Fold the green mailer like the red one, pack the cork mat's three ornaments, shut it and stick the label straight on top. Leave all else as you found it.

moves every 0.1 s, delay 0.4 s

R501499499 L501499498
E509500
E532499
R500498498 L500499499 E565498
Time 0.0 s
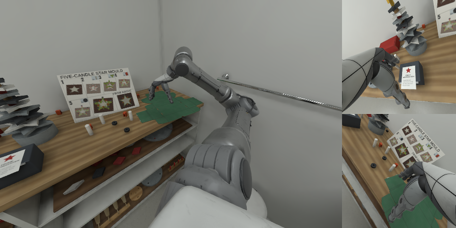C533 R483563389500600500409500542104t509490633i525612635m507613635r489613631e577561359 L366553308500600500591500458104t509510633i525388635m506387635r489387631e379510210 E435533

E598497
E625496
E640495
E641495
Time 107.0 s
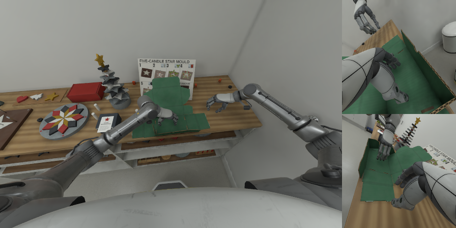C553 R566642369478598500408479533040t514523634i525578635m506579635r489579632e632588282 L491659352500600500402500483083t511499634i525399635m507399635r489398631e405619289 E496553

hold
Lm499497502
hold
Lt500498501
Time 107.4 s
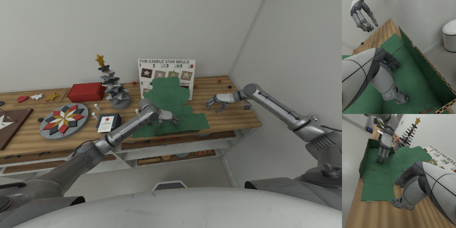C553 R566642370478598501408479533040t514523634i525578635m506579635r489579632e631588284 L491664354501600501401501483083t510499633i525400635m507401634r489398631e406621289 E496553

Li500498501m499496502
R498499501
Li500498500m499495502
R499499501 L497513499t500498500
Lm499495501
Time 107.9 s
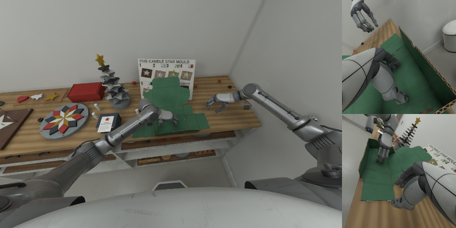C553 R566642370478598501408479533040t514523634i525578635m506579635r489579632e631588284 L491664353501600501401501483083t510500634i525400635m507401635r489398631e406621289 E496553

Lm499494502
Rt500503500i500505500m500501501
Rt503516500i501525499m500512503r499506501 Lt500497501m499493502
Rt508545493i503549491m500537504r498526501 Li500501500
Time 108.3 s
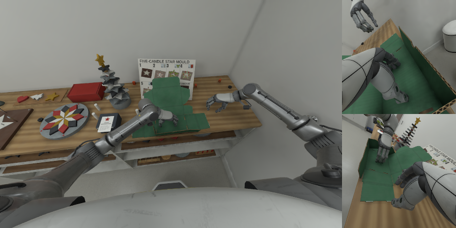C553 R566641370478598501408479533040t514523634i525578635m506579635r489579632e631589284 L491664354501600501401501483083t510499634i525399636m507401635r489398631e406621289 E496553

Rt513566478i503558479m499566489r496550494 Lm499492502
Rt513561470i502547473m499563479r494562479
Rt509540472m499545474r494547475
Rt504517485i500511490r496525481 Lm498491502
Ri501502498m499506494r499508492 Lt501497500
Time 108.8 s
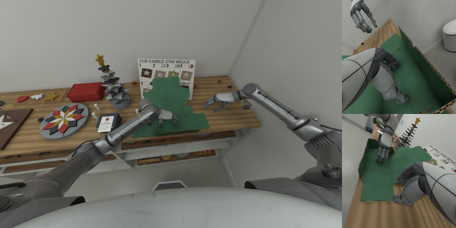C553 R566641370478598501408479533043t517541634i526605634m506595639r488588633e631589284 L491664354501600502402501483083t510499634i525399636m507401635r489398631e406621289 E496553

Rt500498501i501492507m499474517r500492507
Rt499492501i502481516m500413518r503441524 Lm498491502
Rt498487500i502474519m501386475r507396497 Lm498490502
Rt498487499i502480513m501416436r507403451
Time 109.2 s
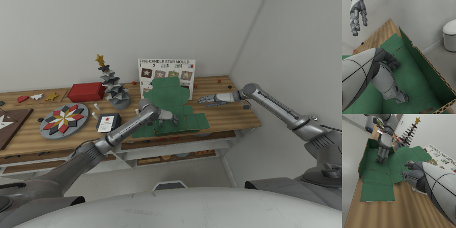C553 R566641370478598501408479533039t530602604i528652608m505662614r481653610e631588284 L491664354501600502402501483083t510499634i525399636m507401635r489398631e406621289 E496553

Rt498489499r502448436
Ri500492504r500489462 Lm498490502
Rr501500489
Rr500501494 Lm498489502
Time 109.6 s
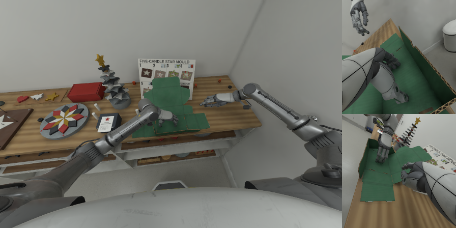C553 R566641370478598501408479533000t529597603i531635623m505574629r488591630e631588284 L491664354501600502401501483083t511499634i525399636m507400635r489398631e406621289 E496553

R498508504497502502500m501500498r501502495
R496522512492506506500
R494535517490508507500m500500498 Lm497489502
R492542517492507506500
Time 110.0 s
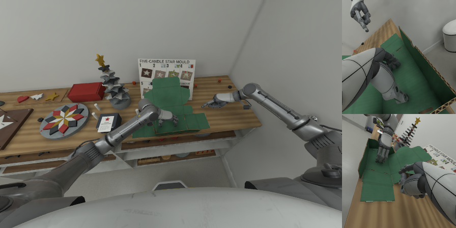C553 R566641370478598501408479533000t527586602i531620630m505543572r489539568e631588284 L491664354501600502401501483083t511499634i525399636m507400635r489398631e406621289 E496553

R490543515495505504500m500500498 Lm497488501
R488540513
R485529515 L498513499
R482517518
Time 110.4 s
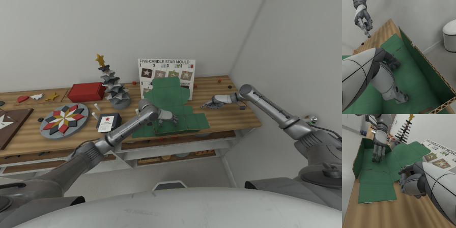C553 R564650374471596493412477542000t527586602i531619631m506543571r490541563e626594288 L491664354501600502401501483083t511499634i525399636m507400635r489398631e406621289 E496553

R479506517 Lm497487501
R477502510
R482501499500503499500
R490500486501508500500
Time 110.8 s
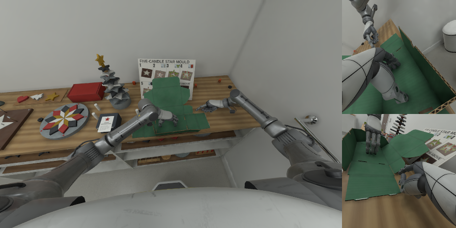C553 R559666380467594490415475547000t527586602i531619631m505543570r490541563e614602295 L491664354501600502401501483082t511498634i525399636m507400635r489398631e406621289 E496553

R494499475501512501500i503503499e524505466
R496499471501512500500i504504498 Lm497486501
R495495472503510499500i504504498
R491487472507506497500i504503498 Lm498488501
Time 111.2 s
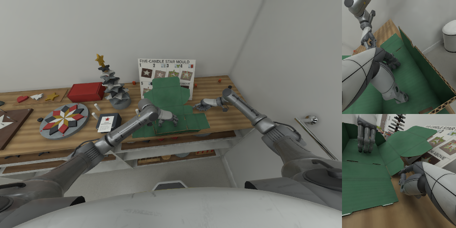C553 R552668385467594490416476549000t527586602i527615633m505543570r490541563e609604298 L491664353501600502401501483083t511499634i525399636m506400635r489398631e406621288 E496553

R484483473509503494500i504502499
R477483476510503493500 Lm499491501
R472486483510501493500
R472491491508498494500i501500500
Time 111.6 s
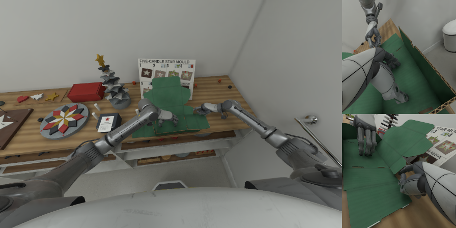C553 R550666375466594498426474562000t527586602i530618631m505543570r490541563e619606284 L491664354501600502401501483084t511498634i525399636m505397635r489398631e406620289 E496553

R471497497505498497500 Lm499492502
R471502500502502499500 Lm500493502
R472505502501505500500i500501500 Lt500498501
R475508504500505500500i499500500 Lm500493502
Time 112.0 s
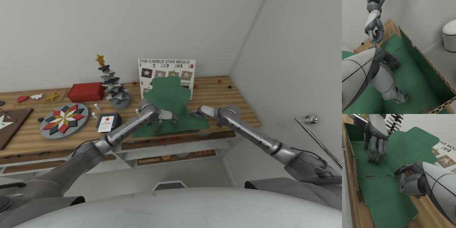C553 R542660365475596513426473561000t527586602i532619630m505543570r490541563e621610272 L491664354501600502401501483084t511498634i525399636m506396635r489398631e406621289 E496553

R480511507500503500500 Lm500494501
R484512510 Lm500495500
R488512510500501499500 Lt500492500i500504500m500501500
R492510508i499500500 Lt500485500i500509501m500504500
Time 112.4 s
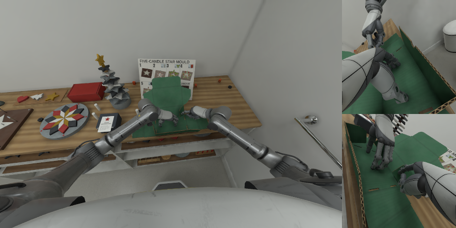C553 R531659365478596517426472561000t527586602i533619631m505543570r490541563e611619271 L491664354501600502402501483084t511499634i525399636m506397635r489398631e406621289 E496553

R505499500500499500500 Lt501479500i499511501m500506501
R523484488500497500500 Lt501482501i499509501
R533480486500494500500e539476493 Lt500486500i500507500m500504500
R534489495498492501500 Lt500489500i500505500
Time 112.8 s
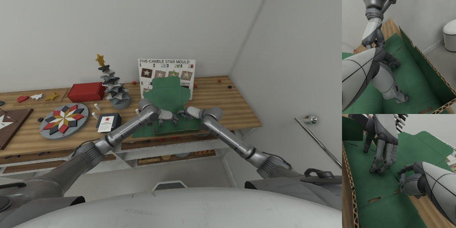C553 R523664369479596518428473564000t527586602i532619631m505543570r490541563e602624274 L491664354500600502402501482084t511499634i525400635m506397635r489398631e407621289 E496553

R531497504497490502500 Lt500490500i500504500m500503500
R531500508496489502500 Lt500493501i500503501m500503501
R530502496498495501500 Lt500494501i500502501
R527507475501505499500 Lt500495501i500501501
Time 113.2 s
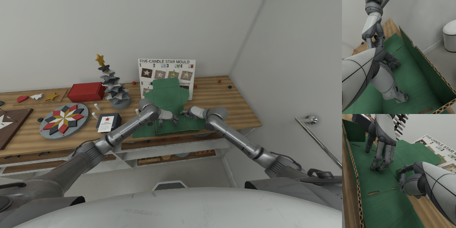C553 R530660366479596518426472561000t527586602i531619631m505543570r490541563e611619272 L491664354501600501402501482083t511498634i525401636m506397635r489398631e407620289 E496553

R527510461503511499500 Lt500496501
R531508459503513500500 Li500499500
R533506460503512501500 Lt500496500
R531505460503511501500 Lt500492500i500502500m500503500
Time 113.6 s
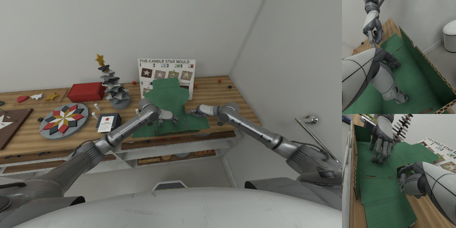C553 R543660365475596512419473553000t527586602i531619631m505543570r490541563e624604276 L492664353501600501402501482083t510499634i525401636m506398635r489398631e406620288 E496553

R523504457502509501500 Lt500489500i500503500m500504500
R511505452502507502500 Lt500491501
R493509456502505502500e481512445 Lt500493501i500501500m500503501
R473515469e466527460 Lt500495501
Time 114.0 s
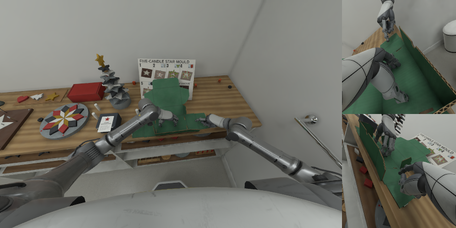C553 R556663349477595520429470564000t527586602i531619631m505543570r490541563e629606251 L491664354501600501402501482083t510499634i525402636m506398635r489398631e406620289 E496553

R471512495500499499500 Lt500496501i500500501m500502501
R487501525498495498500
R501495534497494498500 Lt500498500
R504496521 Lt500496500i500501500
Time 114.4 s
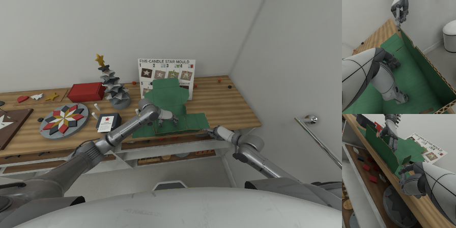C553 R561666331477594525438466570000t527586602i531619631m505543570r490541563e626608226 L491664354501600501402501482083t510499634i525401635m506398635r489398631e406620289 E496553

Lt500491500i500503500m500504500
R500498500 Lt500489501i500503500
Lt500491501i500502500
Lt500494501i500501500m500503501
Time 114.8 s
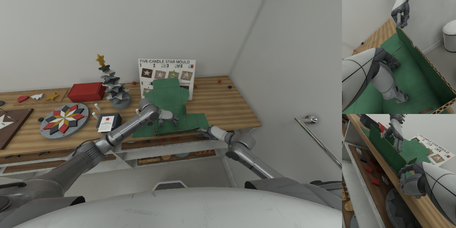C553 R555668336478595523434468568000t527586602i531618631m505543570r490541563e624612233 L492664354501600501402501483083t511499634i524401636m506398635r489398631e407620289 E496553

R495498510499497499500 Lt500496500m500502500
R488494527498491497500i500502500 Li500500501
R484492533497488497500 Lt500497500
R485492526498489497500 Li500499500
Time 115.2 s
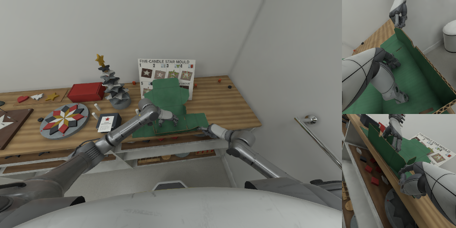C553 R555667337478595522433469567000t527586602i531618631m505543570r490541563e624611236 L491664354501600501402501482083t511499634i525401636m506398635r489398631e406620289 E496553

R486494516498490498500 Lt500498501m500500501
R486495512498490499500i500503499
R486496511499490499500
R485496509499490499500
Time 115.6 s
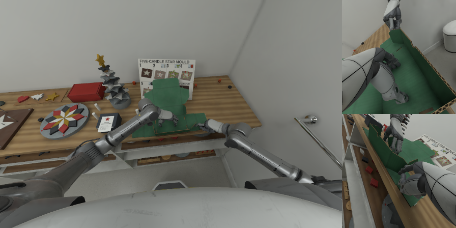C553 R551666346479596518425472561000t527586602i531618632m505543570r490541563e627608251 L491664354501600501402501483082t511499633i525401636m506399635r489398631e406620289 E496553

R486497506499490499500 Lt500498500
R486498506500490499500
R486498504499489499500i500501499
R486499502497489499500
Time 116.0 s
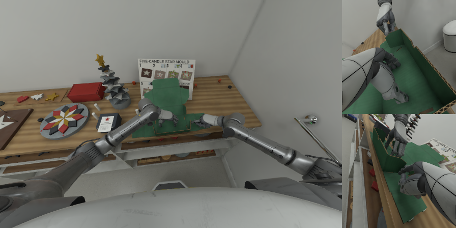C553 R545664351479597512416475549000t527586602i531619631m505543570r490541563e628603266 L491664354501600501402501482082t510499634i525401635m506400635r489398631e406620289 E496553

R487499501496490500500i501501499
R487499500496490500500
R487500498496488500500
R485503496494485501500i501501499e485502523
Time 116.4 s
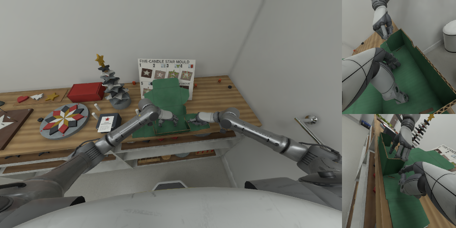C553 R540663353479597508409477536000t527586602i531620631m505543570r490541563e627599277 L491664354501600501402501482082t511499633i525401635m506400635r489398631e406620289 E496553

R485504494493484501500
R486504491494486501500i501500500
R490504490496490500500i501499500
R494504490
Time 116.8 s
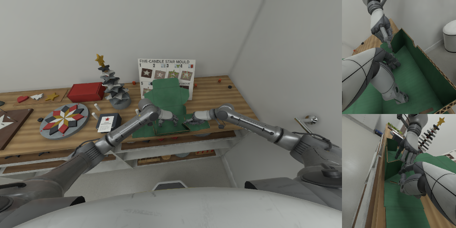C553 R534663353479598500405479522000t527586602i531620631m505543570r490541563e624597286 L491664354501600501402501482082t511499633i525401635m506400635r489398631e406621289 E496553

R500502495501502499500
R508498504503509499500i500499501
R513494511505514499500
R514493513506515499500
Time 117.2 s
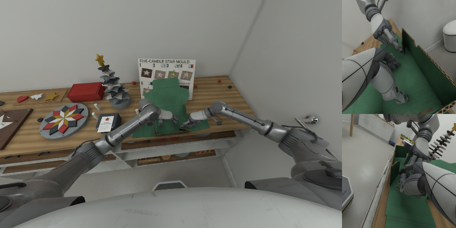C553 R529665349478597488402479504000t527586602i531620630m505543570r490541563e619599293 L491664353501600501402501482082t511499633i525401635m506400635r489398631e406621288 E496553

R517495509505516500500
R521498503505517501500
R524501498505517501500
R525502496505517501500i500501500
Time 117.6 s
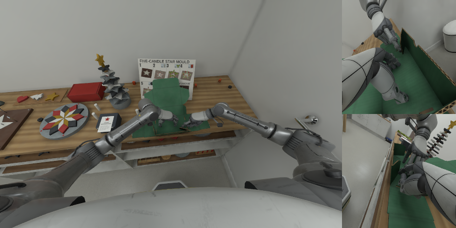C553 R532664350479597493403480514000t527586602i531619631m505543570r490541563e622598289 L491664354501600501402501482082t511499633i525401635m506400635r489398631e406621289 E496553

R522498488503516500500
R516491475501513498500
R509486464500510494500
R503485459500507491500
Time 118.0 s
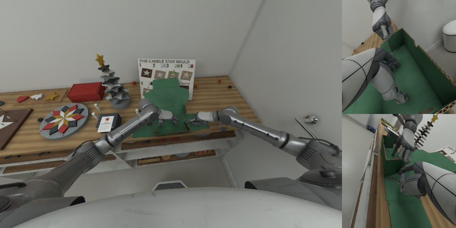C553 R540663353478597506409478535000t527586602i531618631m505543570r490541563e628598278 L491664354501600501402501482082t511499633i525401635m506400635r489398631e406620289 E496553

R496485460500504489500
R489486463500502488500
R482489474500501490500
R475494490
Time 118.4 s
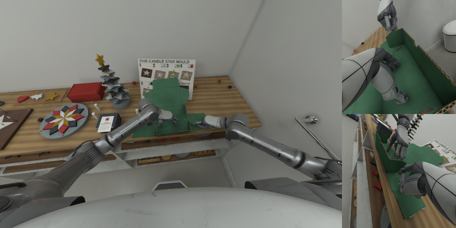C553 R548660343483598512417479552000t527586602i531619631m505543570r490541563e632600260 L491664354501600501402501482082t511499633i525401635m506400635r489398631e406620289 E496553

R476496506
R484498517
R498491517
R512478508
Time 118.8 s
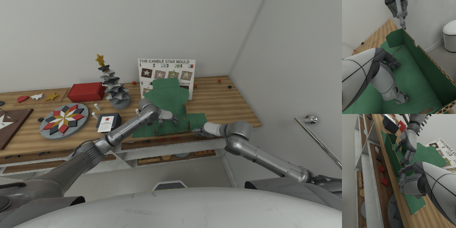C553 R545654329498599513417491556000t527586602i531619631m505543570r490541563e630606249 L491664354501600501402501483082t511499633i525401635m506400635r489398631e406620289 E496553

R522472508499501502500e520474504
R526477520498502504500i499500499
R527482530498502505500i499500500
R527484534498501505500
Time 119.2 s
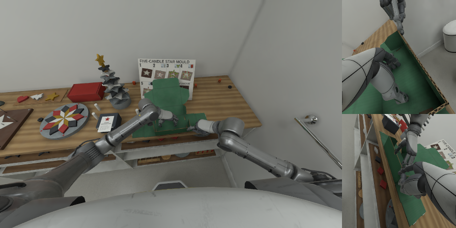C553 R539652333500599512417493556000t527586602i532618631m505543570r490541563e626610256 L492664354501600501402501482082t511499633i525401635m506400635r489398631e407620289 E496553

R527484534498501504500
R527485534499502504500
R520488527499502504500
R509494513
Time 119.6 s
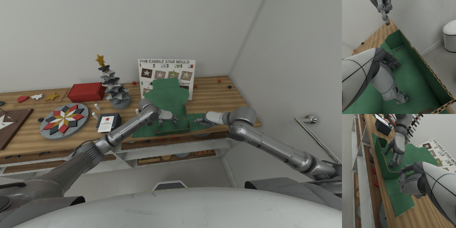C553 R548643339496599511418491557000t527586602i531618631m505543570r490541563e634598260 L491664354501600501402501482082t511499633i525401635m506400635r489398631e406621289 E496553

hold
R499499500
hold
R499500500t500498502
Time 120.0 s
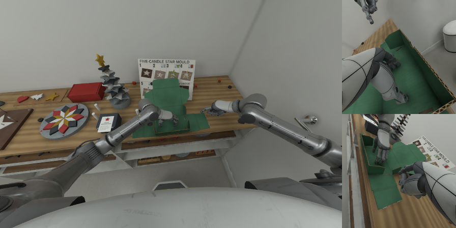C553 R560636354489599508421486559000t527586602i531619631m505543570r490541563e639586267 L491664354501600501402501482082t510499633i525401635m506400635r489398631e406621289 E496553

Rt497487513i496498501m501501500
Rt490454532i492496503m501501504r500500503
Rt485429532i488494503m501503507r500501505
Rt486422516r500501505
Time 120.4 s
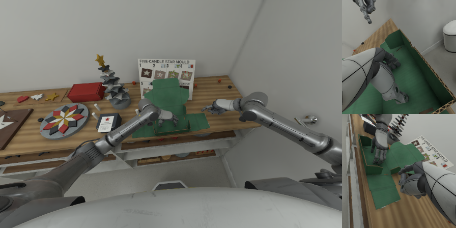C553 R561635355488599508421486559000t527586602i531619631m505543570r490541563e639586267 L491664354501600501402501482082t511499633i525401635m506400635r489398631e406621289 E496553

Rt492449501i494497501m500502505r500502504
Rt496472496m500501504r500502503
Rm500501503
hold
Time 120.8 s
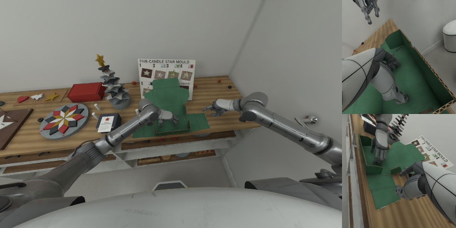C553 R561636355489599508421486559019t518545633i522616633m506544574r490541566e639586267 L491664354501600501402501482082t511499633i525401635m506400635r489398631e406621289 E496553

Re496511497
Rt500499500e489526493
Re483535491
Re478537491
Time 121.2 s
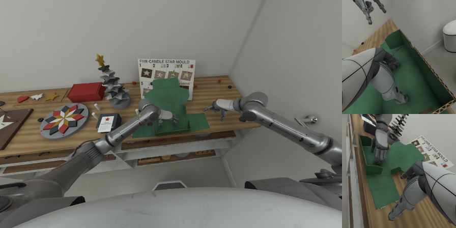C553 R561636355489599508421486559071t509492634i517611635m506547580r490543571e639586267 L491664354501600501402501482082t511499633i525401635m506400635r489398631e406621289 E496553

Re475538492
Re474535494
Re483522497
hold
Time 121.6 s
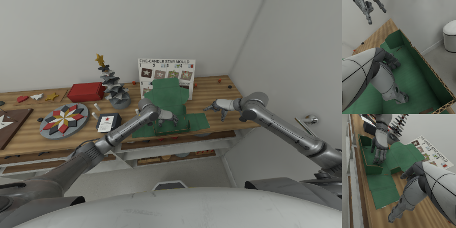C553 R561635355488599508421486559073t509490633i516611635m506547580r490544571e635594265 L491664354501600501402501482082t511499633i525401635m506400635r489398631e406620289 E496553

hold
hold
R499502503500497500500t501503501i500496501
R498505506500493500500t501507501i500493501
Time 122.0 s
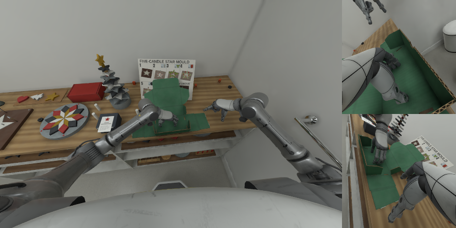C553 R561636355488599508421485559073t509490633i516611635m506547580r490544571e626608262 L491664354501600501402501482082t511499633i525401635m506400635r489398631e406621289 E496553

R498506508500492501500t502509500i500491500
R498506507501492501500t502510500i500494499
R499506507501492501500t502509500
R498506507500492501500t502510498i500496499
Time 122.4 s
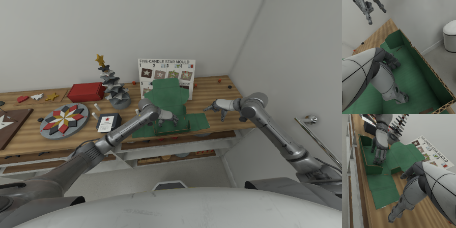C553 R561636355488599508420486558071t509491633i517609635m506547580r490544571e626608263 L491664354501600501402501482082t511499633i525401635m506400635r489398631e406621289 E496553

R498506507500493501500t502510494i499493496
R498506507500493501500t503510491i500490493
R498506507500492501500t502507492i500490490
R498506507501492501500i500496495
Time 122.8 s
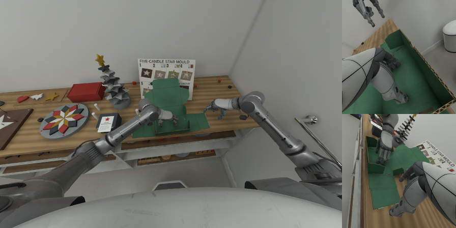C553 R560639358486599508414484548054t511503634i517598636m506547580r490544571e626606267 L491664354501600501402501482082t511499633i525401635m506400635r489398631e406621289 E496553

R498506507501492501500t501503497i500496495
R498507507500492501500t500503501i500497500m500500499
R498507508500492500500t500498502i500499499m501500500
R498508507500493500500t500500499i500500499m501500500
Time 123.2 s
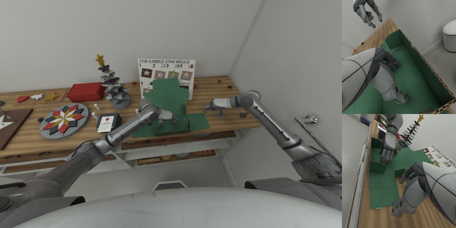C553 R560642361484599506409483538034t514516625i517586628m506547580r490544571e625605272 L491664354501600501402501482082t511499633i525401635m506400635r489398631e406621289 E496553

R498509507501493501500t500505500i501494498m500500499r500500499
R498511507501493501500t500500499i500500499m499500500r500500501
R498513506500493501500t500502499i500498499r500500501
R498515505500494500500t500498498i499503500
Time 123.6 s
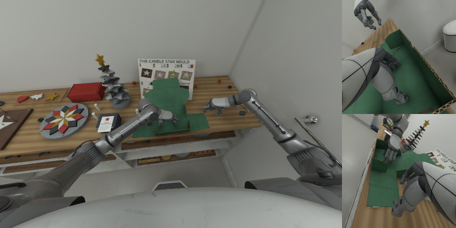C553 R559645364482598504405481526030t514518625i516582625m507547580r490544571e623605277 L491664354501600501402501482082t511499633i525401635m506400635r489398631e406621289 E496553

R498515504500496500500
R498514502500498500500
R498514500i500501500
R498515500
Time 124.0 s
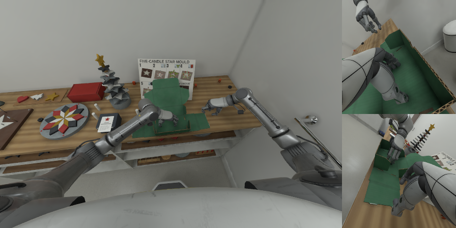C553 R559649367480598503403480516028t514519624i517581623m506547580r490544571e620605282 L491664354501600501402501482082t511499633i525401635m506400635r489398631e406621289 E496553

R498515500
R498513500
R499508500
hold
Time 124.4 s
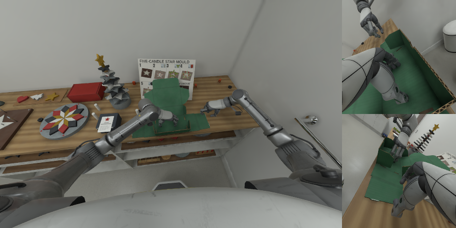C553 R558656368479598502403479512030t514519622i516582624m506547580r490544572e617607284 L491664354501600501402501482082t511499633i525401635m506400635r489398631e406621288 E496553

hold
hold
R498506500
R496513499
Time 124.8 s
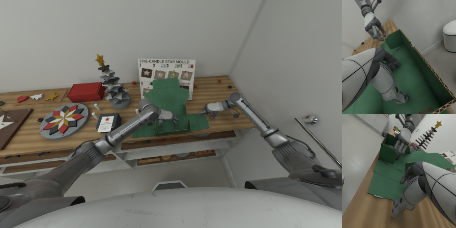C553 R558661368479598502403479512030t514518622i516583624m506547580r490544572e615609284 L491664354501600501402501482082t511499633i525401635m506400635r489398631e406621289 E496553

R494513499
R493508499
R492504499
R493501499
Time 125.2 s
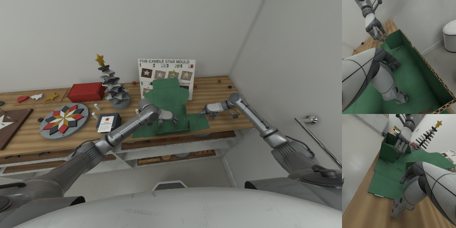C553 R557663368479598503403479512030t514518622i516583624m506547580r490544572e615609284 L491664354501600501402501482082t511499633i525401635m506400635r489398631e406621289 E496553

R494498499
R495494499t500501501
R496489499
R495485499t501505500
